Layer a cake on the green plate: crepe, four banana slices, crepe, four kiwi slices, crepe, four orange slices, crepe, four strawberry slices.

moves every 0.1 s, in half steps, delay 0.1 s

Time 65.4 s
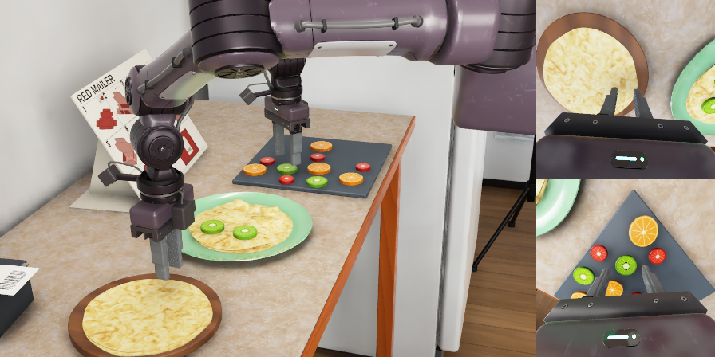C525 R503655615500600500451500587058e568551628 L455652496500600500541500591029e490545441

hold
R503500497
hold
R502512499
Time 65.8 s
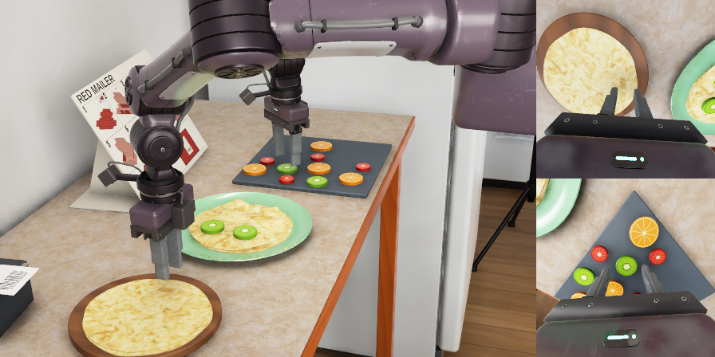C525 R503655614500600500451500587058e568551628 L455652496500600500541500591029e490545441

R502534499
R504538499500500500483
R504520499
hold
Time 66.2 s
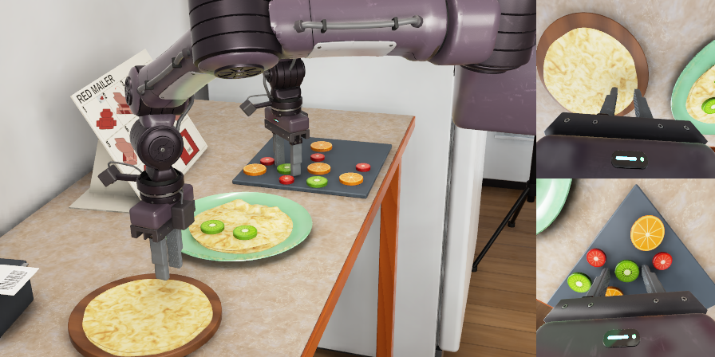C525 R503662614500600500451500587058e566554627 L455652496500600500541500591029e490545441

hold
hold
hold
R500486497
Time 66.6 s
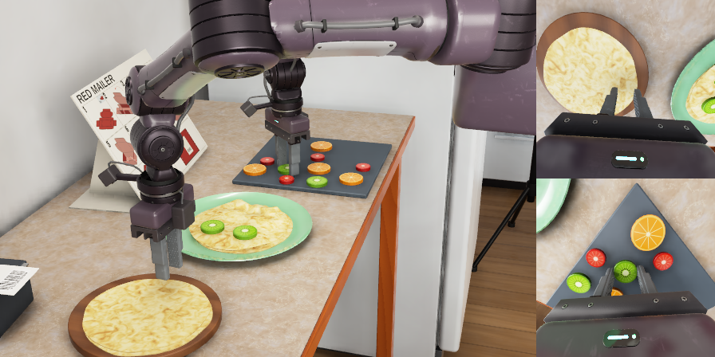C525 R503662614500600500451500587041e566554627 L455652496500600500541500591029e490545441

R498462494
R487448475500502500500
R470450442500506500500e464482478
R457464416500508500500e442488465
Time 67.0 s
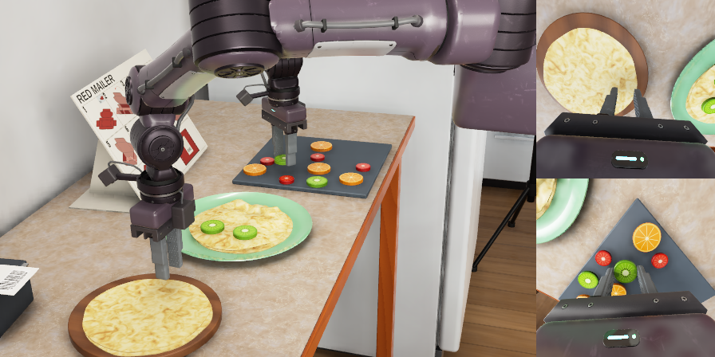C525 R501654610500600500452500588041e566551627 L455652496500600500541500591029e490545441

R451478406500506500500
R450490404500506500500
R450496404500508500500
R451500406500508500500
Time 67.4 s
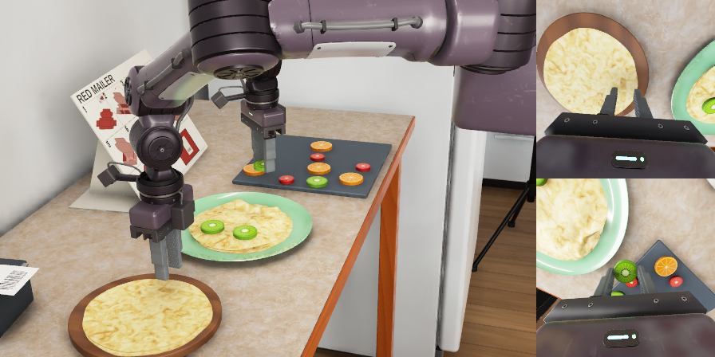C525 R490650589500600500457500590041e554550618 L455652496500600500541500591029e490545441

R451504406500508500500
R452512407500508500500e442516413
R455522410498508501500e447522411
R464534431498506501500e459532419
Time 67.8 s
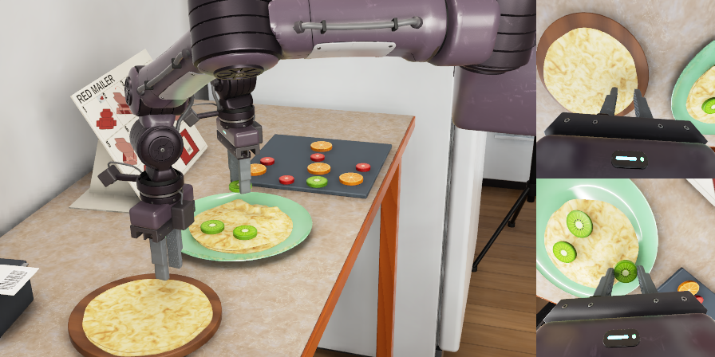C525 R479652568501600500463500593041e541554602 L455652496500600500541500591029e490545441

R483540467e477530447
R498534491501500502517
hold
hold
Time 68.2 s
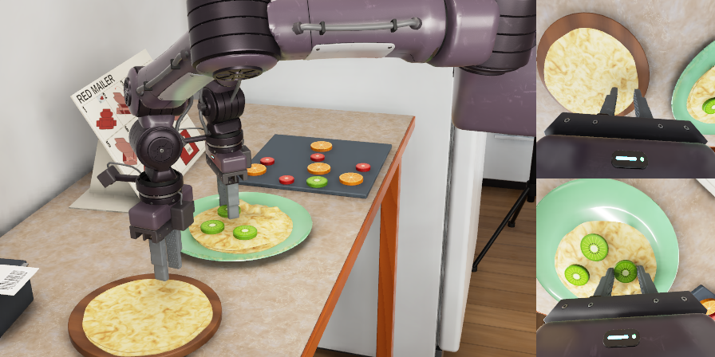C525 R475660561501600500464500593041e536559590 L455652496500600500541500591029e490545441

hold
R503498500
hold
hold
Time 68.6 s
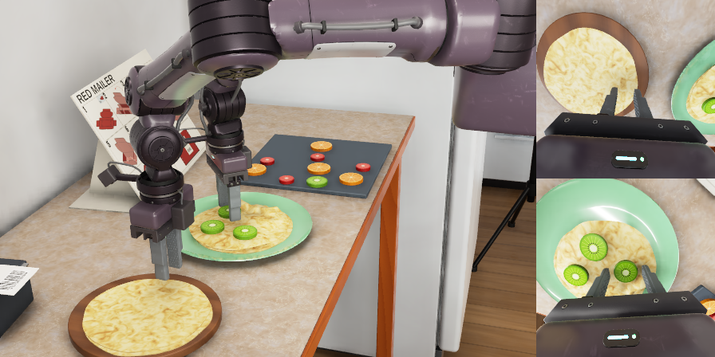C525 R475660561500600500464500593058e536560590 L455652496500600500541500591029e490545441

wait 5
R504498502
R505498503
hold
hold
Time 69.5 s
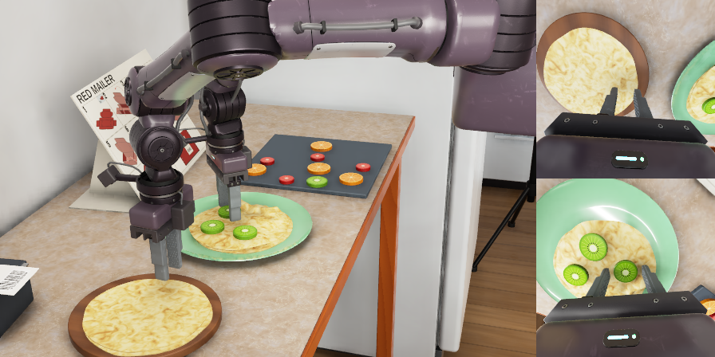C525 R475660561500600500464500593058e536560590 L455652496500600500541500591029e490545441

hold
R508476504
R517454512
R541454531
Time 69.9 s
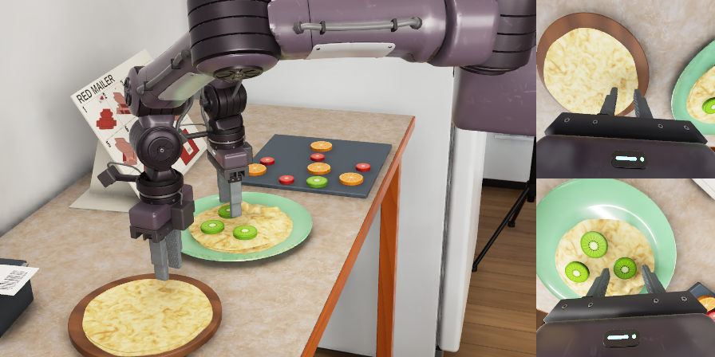C525 R475656562500600500464500593058e537558592 L455653496500600500541500591029e490545441

R566468549
R578480557
R580490559
R576496557e558488564
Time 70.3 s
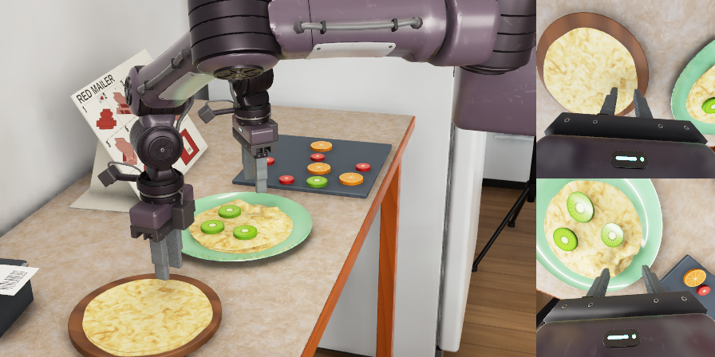C525 R489650573500600500464500593058e545554608 L455652496500600500541500591029e490545441

R576498557
R578500557
R578502557
R576506557
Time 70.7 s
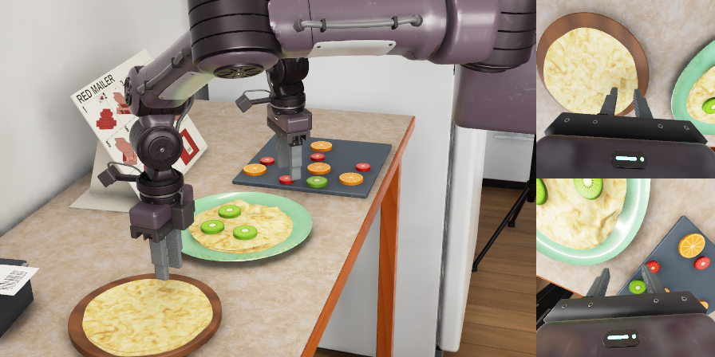C525 R506650586500600500464500593058e560552623 L455652496500600500541500591029e490545441

R570514554
R551522536
R528526518e518502509
R511518507
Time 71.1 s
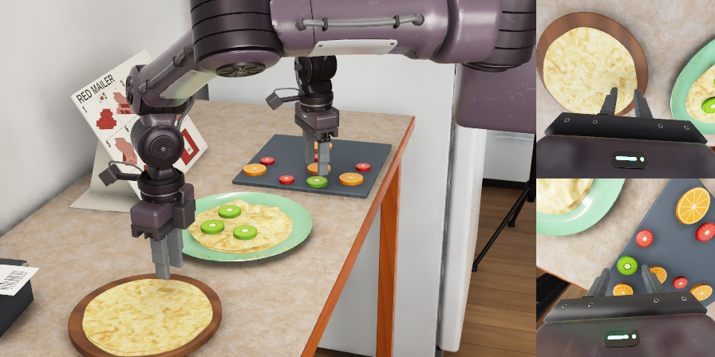C525 R518654596500600500464500593058e574552631 L455652496500600500541500591029e490545441

hold
hold
hold
hold
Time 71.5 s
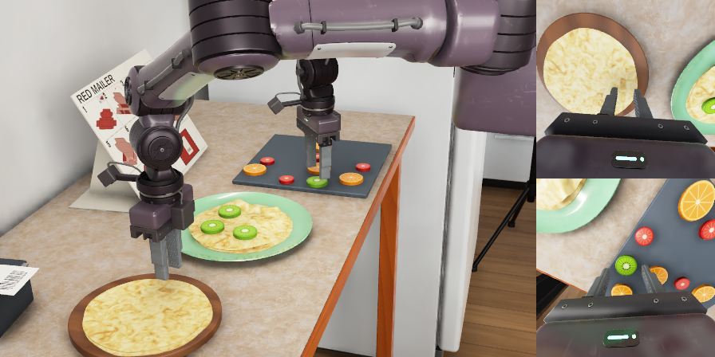C525 R519655596500600500464500593058e574552632 L455652496500600500541500591029e490546441

hold
R500498497
hold
hold
R502500499
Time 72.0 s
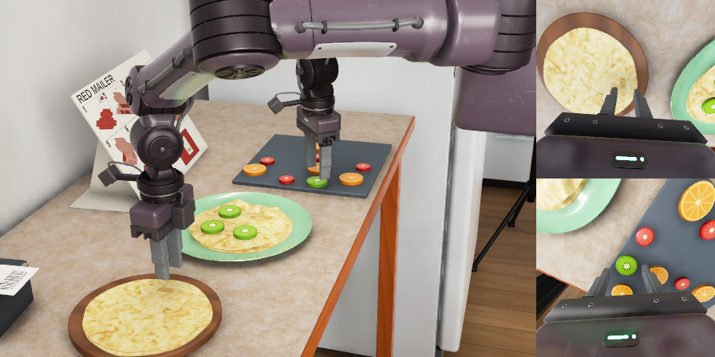C525 R518655596500600500464500593058e574552631 L455652496500600500541500591029e490546441

hold
hold
R503522500
R503542500500500500483
R503532500
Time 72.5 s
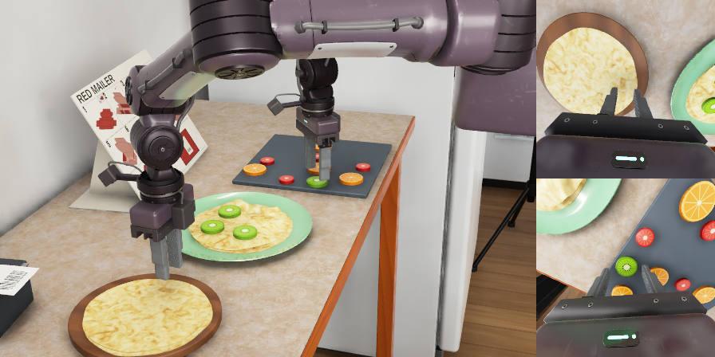C525 R518657596500600500464500593058e574553631 L455652496500600500541500591029e490546441

hold
hold
hold
R502498499
